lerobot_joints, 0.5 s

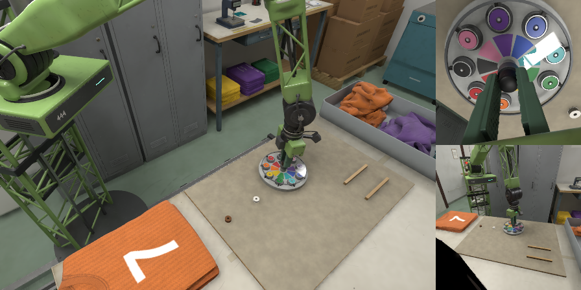R joints -8 61 102 0 17 -18, 856 112 58, 0 0 -100, 43 -90 0, 20. Torso joints 849. Base. Camera 779 -555 741, -18 71 -68, 97 24 -1
{"j1.pos": -8.0, "j2.pos": 60.7, "j3.pos": 102.4, "j4.pos": 0.2, "j5.pos": 16.7, "j6.pos": -18.0, "grip.pos": 20, "t1.pos": 848.5, "forward.pos": 0.0, "left.pos": 0.0, "turn_left.pos": 0.0}

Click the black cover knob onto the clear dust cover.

{"j1.pos": -8.0, "j2.pos": 60.4, "j3.pos": 102.4, "j4.pos": 0.1, "j5.pos": 16.9, "j6.pos": -18.0, "grip.pos": 29, "t1.pos": 848.9, "forward.pos": 0.1, "left.pos": 0.0, "turn_left.pos": 0.0}
